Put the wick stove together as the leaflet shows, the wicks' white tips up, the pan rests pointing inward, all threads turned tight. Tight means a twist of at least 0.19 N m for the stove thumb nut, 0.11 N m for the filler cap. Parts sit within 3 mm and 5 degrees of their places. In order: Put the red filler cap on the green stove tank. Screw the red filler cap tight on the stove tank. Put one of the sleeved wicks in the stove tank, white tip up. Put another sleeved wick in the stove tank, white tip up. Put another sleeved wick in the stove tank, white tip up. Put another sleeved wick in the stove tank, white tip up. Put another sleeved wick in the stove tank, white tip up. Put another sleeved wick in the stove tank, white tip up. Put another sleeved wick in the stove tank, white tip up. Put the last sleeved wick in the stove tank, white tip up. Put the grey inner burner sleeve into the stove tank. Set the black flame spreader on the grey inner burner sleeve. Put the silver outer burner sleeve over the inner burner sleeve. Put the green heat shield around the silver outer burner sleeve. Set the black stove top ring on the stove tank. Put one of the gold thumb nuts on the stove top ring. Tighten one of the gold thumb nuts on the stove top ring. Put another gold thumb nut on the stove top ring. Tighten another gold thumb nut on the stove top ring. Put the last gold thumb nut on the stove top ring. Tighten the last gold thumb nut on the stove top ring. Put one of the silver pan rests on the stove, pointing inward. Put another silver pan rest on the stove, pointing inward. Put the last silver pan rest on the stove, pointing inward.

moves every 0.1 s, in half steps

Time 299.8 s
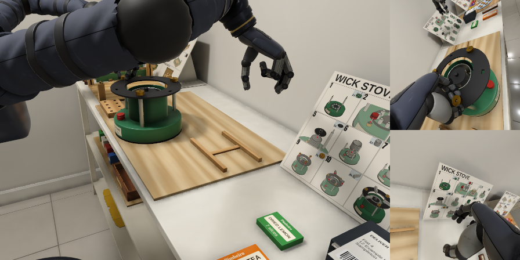C526 R543555425500600501599500488056t515511624i524582625m506582626r490540566l479539560e491513351 L443574508501600499411501545018t516469624i524437625m506436624r490458556l478459551e348521549

L500500503499584502500
L500500503499592502500
L502498501499598502500
L502500501497602500500
L502500501499602502500
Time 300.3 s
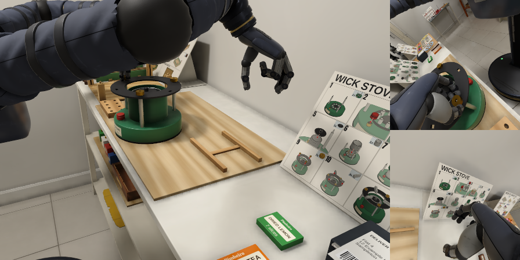C526 R543555425500600501599500488056t515511624i524582625m506582626r490540566l479539560e491513351 L443574508500600499478501598017t516469624i524437625m506436624r490457556l478458551e365529550

L501498498499602502500
L501498498499596502500e588490475
L501498498500560503500
hold
L500498500499504502500
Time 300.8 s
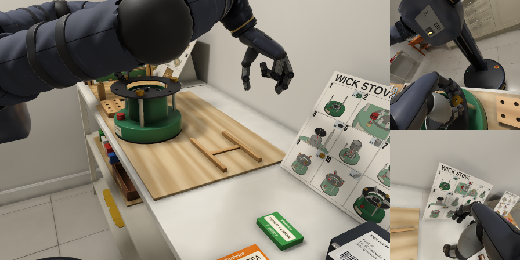C526 R544555425500600501599500488056t515511624i524582625m506582626r490540566l479539560e491513351 L443574508499600500542501591017t516470624i524438625m506437624r490457556l478458551e382529546

Lt498491498i499505499m501505499
Lt498493498m501504499
Li499504499
hold
L500500500500498500500t500496499i499502499m500502499
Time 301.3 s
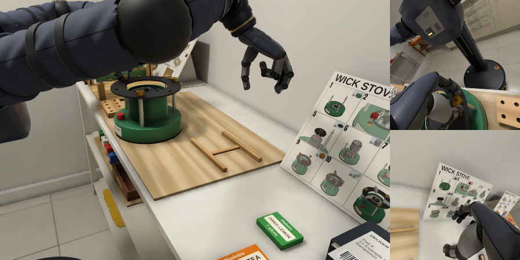C526 R543555425500600501599500488056t515511624i524582625m506582626r490540566l479539560e491513351 L443574508498600499542502591018t515470624i524437626m507436625r490457556l478458551e382529546

Lt500499500i501500500m499500500
L500500500500474500500t500501500i500499500m500499500
L498500499500434500500t500503500i500497500m500497500e440498519
L497500500500408500500t500504500i500496500m500496500
L496498502500400500500i500497500m500497500e404494519
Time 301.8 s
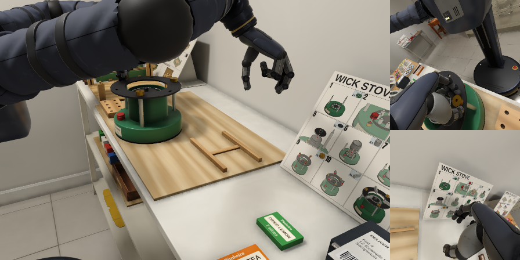C526 R544555425500600501599500488056t515511624i524582625m506582626r490540566l479539560e491512351 L443574508498600499501501600025t515473624i524434626m506433625r490457556l478458551e371529549

L494498501500398500500t500501500i500497500r500501502l500501501
L497498498501398498500r500502504l500502504
L498500499500402497500r500503505l501503504e422486499
L498498499500410497500t500501500r500501506l501501505e438474495
L498498499498416499500r500500504
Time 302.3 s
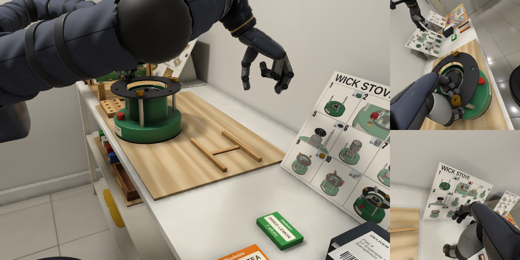C526 R543555425500600501599500488056t515511624i524582625m506582626r490540566l479539560e491513351 L442574508500600499420501561028t515474624i524431626m506431625r490460561l479461555e350525550

L500498497498422499500r500499503l500500503
L500500497500424500500r500500502
L500500497500422500500l500500502e509472495
L501500498500420500500r500501501
L501498498500418500500r500501501e545466495
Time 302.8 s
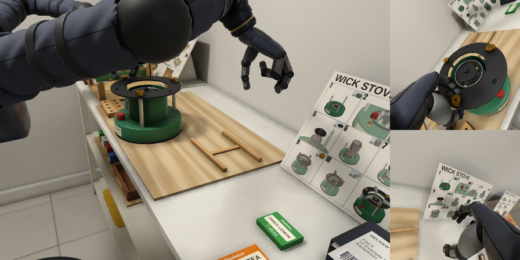C526 R543554425500600501599500488056t515511624i524582625m506582626r490540566l479539560e491513351 L442574508501600499400501491029t515475624i524431626m506431625r490459565l478461559e349519549

L501500498500412500500
L501500498500402500500e593452482
L503500500500398500500
L503500500502398501500e619458461
L501500498500396503500
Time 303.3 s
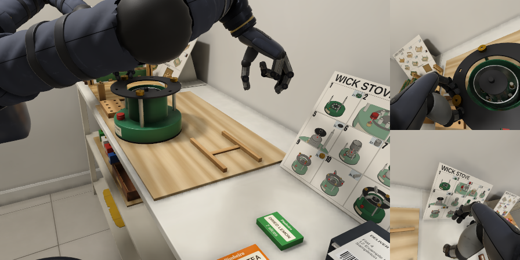C526 R543555425500600501599500488056t515511624i524582625m506582626r490540566l479539560e491513351 L443574508503600500446501416029t515475624i524431626m506431625r490460566l478461559e373508544

L501500498500396503500e603474453
L501502498500398503500e588456440
L500500500500398503500e570444433
L500498500500396503500e558450436
L500498500499400502500e546460442
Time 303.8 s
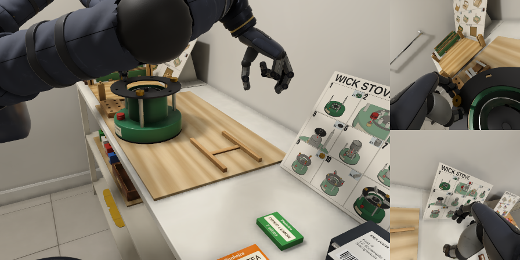C526 R543555424500600501599500488056t515511624i524582625m506582626r490540566l479539560e491513351 L443574508501600502539501408029t515475624i524431626m506431625r490460566l478461559e395497529

L500500500500434500500e527474460
L500500500500474500500
hold
hold
Lt500499500i499503500m500502500
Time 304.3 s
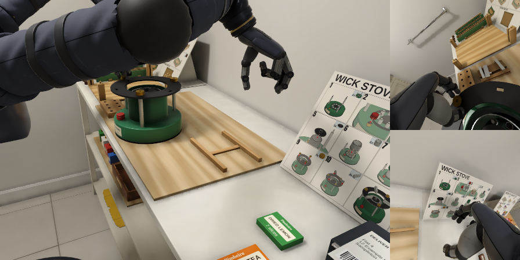C526 R543555425500600501599500488056t515511624i524582625m506582626r490540566l479539560e491513351 L443574508501600502565501424029t515475624i524431626m506431625r490460566l478461559e398493524

L500500500500504500500t500496500i499506500m500505500
Li500506500
L500500500500504500500t500496500i500506500m500505500
L500500500500504500500t500497500i500501499m500504500
L500500500500510500500t500499500i500503499m500501500
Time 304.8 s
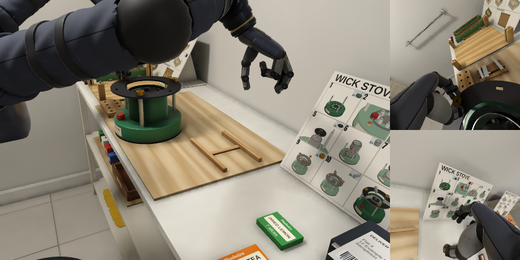C526 R543555425500600501599500488056t515511624i524582625m506582626r490540566l479539560e491513351 L443574508500600502563501422020t515472624i524436626m506437626r490460566l478461559e398493524

L500500500500544500500t500493498i499505498m500502498r500499498l501500499
L500500500500582500500t501491497i499506498m500503498r500500497l501500497
L498500499500598500500i499505499r500500497e450488524
L498498499500600500500t500491498i499506499m500504499r500500497l501500497
L498498499500600500500t500490497m500505498r500500497
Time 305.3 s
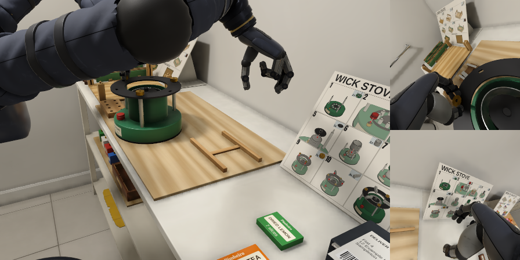C526 R543555425500600501599500488056t515511624i524582625m506582626r490540566l479539560e491513351 L443574508501600501506501400018t516470624i524437625m506437625r490460563l479461557e387492529

L498500499500600500500t500489497i499508498r500500497l500500498e412514550
L498500499500602500500m500506498r500500497l500500498
L498498499500602500500l500500498
L498500499498598499500r500499498l500499498e391570554
L497500500498596499500
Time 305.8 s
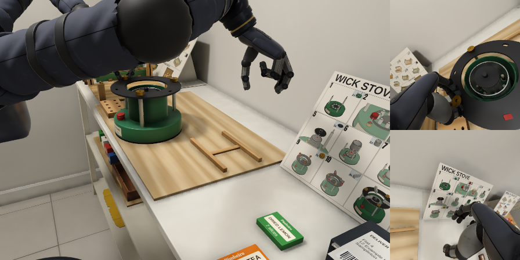C526 R543555425500600501599500488056t515511624i524582625m506582626r490540566l479539560e491513351 L443574508501600500416501445017t515470624i524438626m506437625r491460558l479460553e361502543

L497498500500588500500
L498500499500578500500r499499499l500499499
L498500499497574500500
L497500500497572500500e474538510
L499500502498572499500m500506497r500499499l500499499e493550512
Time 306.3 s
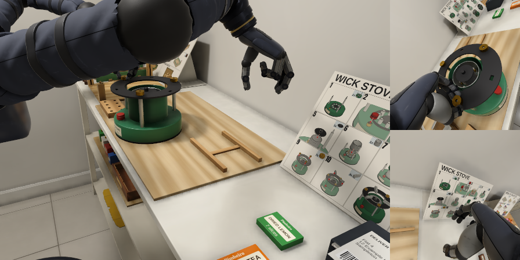C526 R544555425500600501599500488056t515511624i524582625m506582626r490540566l479539560e491513351 L443574508501600499402501518017t515469623i524437626m506437625r490459557l478459552e347514548

L500500500499574502500e510560516
L499500502499580502500e526566515
L497500500499584502500e543554511
L497500500499592502500
L499500502499598502500
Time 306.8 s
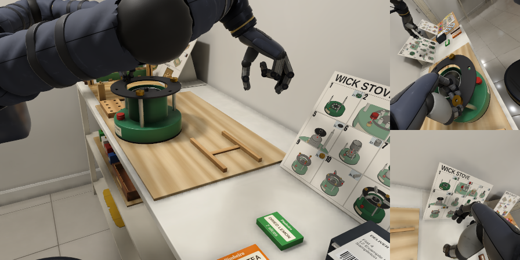C526 R544555425500600501599500488056t515511624i524582625m506582626r490540566l479539560e491513351 L443574508500600499443501582017t515469623i525437626m506437625r490458556l478458551e356528551

L500500500499602502500
L498500499500602500500
L498500499500602500500t500494499i498506498m500504499r500499500e594496480
L498500499502594501500i498505498
L500498500502558501500e555488482
